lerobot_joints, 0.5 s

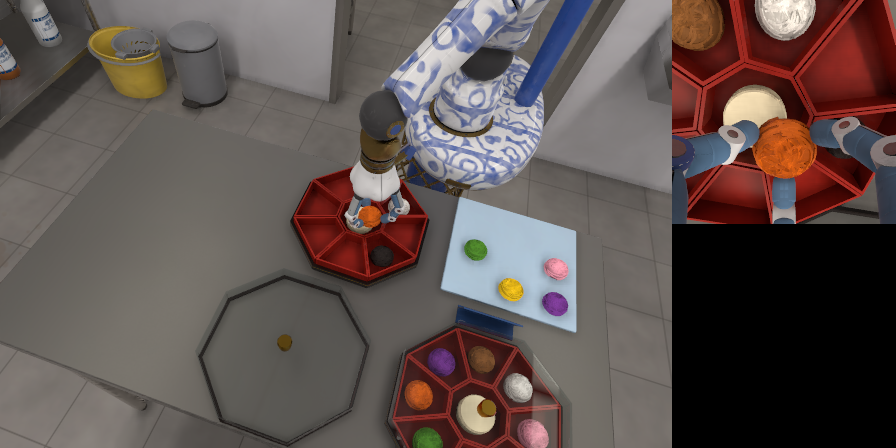R joints -12 27 -40 116 28 48 -75, 434 -135 77, 0 6 -100, 87 50 3, 43, tips 0 -29 147, 26 15 146, -26 15 146. Torso joints 534. Base. Camera 937 -99 757, -55 -11 -83, -30 95 7
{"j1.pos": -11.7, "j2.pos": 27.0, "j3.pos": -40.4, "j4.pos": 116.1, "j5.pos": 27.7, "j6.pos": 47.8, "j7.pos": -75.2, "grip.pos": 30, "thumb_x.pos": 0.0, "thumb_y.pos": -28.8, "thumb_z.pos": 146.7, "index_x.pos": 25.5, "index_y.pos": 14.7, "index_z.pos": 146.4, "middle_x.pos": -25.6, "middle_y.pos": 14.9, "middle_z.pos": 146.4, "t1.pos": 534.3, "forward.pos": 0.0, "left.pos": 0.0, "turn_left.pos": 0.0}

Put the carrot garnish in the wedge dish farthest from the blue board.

{"j1.pos": 4.6, "j2.pos": 33.3, "j3.pos": -40.3, "j4.pos": 108.1, "j5.pos": 30.6, "j6.pos": 52.8, "j7.pos": -89.3, "grip.pos": 19, "thumb_x.pos": 0.0, "thumb_y.pos": -24.0, "thumb_z.pos": 145.1, "index_x.pos": 18.1, "index_y.pos": 10.2, "index_z.pos": 143.9, "middle_x.pos": -18.6, "middle_y.pos": 10.4, "middle_z.pos": 144.0, "t1.pos": 533.6, "forward.pos": 0.0, "left.pos": -0.1, "turn_left.pos": 0.0}
